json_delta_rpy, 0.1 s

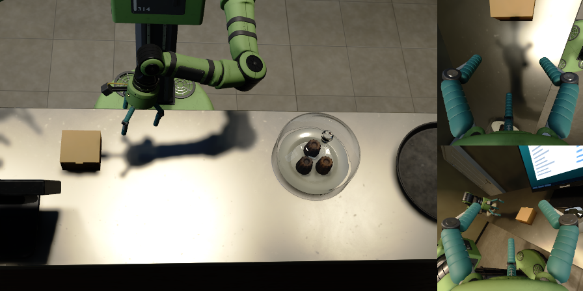R 356 -466 335, 68 71 -18, 69 -70 -16, 102. L 470 -64 155, 27 -18 -95, -86 -49 -15, 102. Camera 1265 -24 1655, -43 11 -89, 4 99 10

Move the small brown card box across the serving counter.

{"done": true}
